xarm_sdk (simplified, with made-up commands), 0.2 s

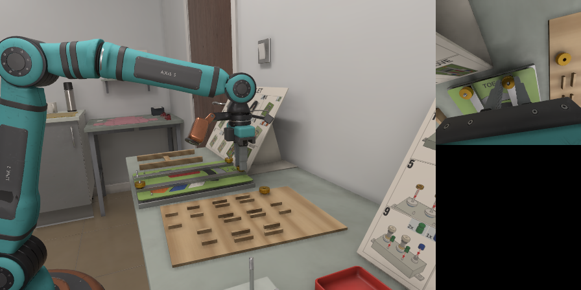R 650 -374 52, 0 0 -100, -35 -94 0, 25. Camera 112 -980 310, 58 78 -24, 79 -61 -4
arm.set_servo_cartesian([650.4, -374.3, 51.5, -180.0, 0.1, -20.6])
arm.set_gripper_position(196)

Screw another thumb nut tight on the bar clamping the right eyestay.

arm.set_servo_cartesian([650.1, -374.7, 51.9, -180.0, 0.2, -21.1])
arm.set_gripper_position(281)
